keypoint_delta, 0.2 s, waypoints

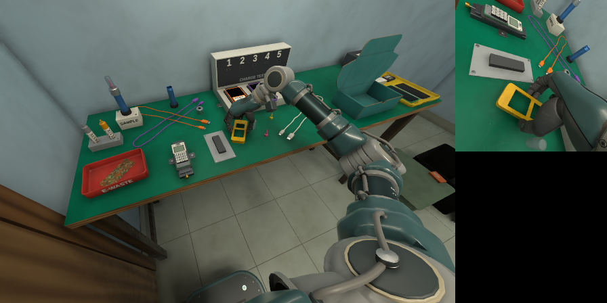R 43 437 482, 0 100 0, -99 0 16, 47, tips 15 15 125, 24 77 126, 6 77 125, -10 41 66, -21 39 60. Camera 454, 0 76 65, 100 0 0

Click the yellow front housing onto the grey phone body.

R501500500480500503518500497t505548482i498476494m499478492r500500497l500500497
